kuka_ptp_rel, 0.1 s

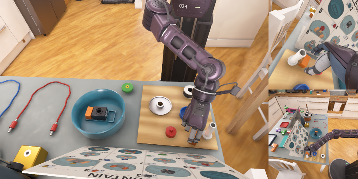R joints 85 -7 -102 49 58 -64 74, 635 104 925, 0 0 -100, 99 -11 0, 54, tips 13 6 104, 20 72 105, 5 73 105, -9 34 55, -18 32 50. Torso joints 675. Base. Camera 922 28 1433, -60 -25 -76, -32 95 -6

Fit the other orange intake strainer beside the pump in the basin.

PTP_REL {A1 -0.49, A2 -0.02, A3 0.82, A4 0.05, A5 -0.94, A6 -0.36, A7 -0.07}
GRIP(54.0)
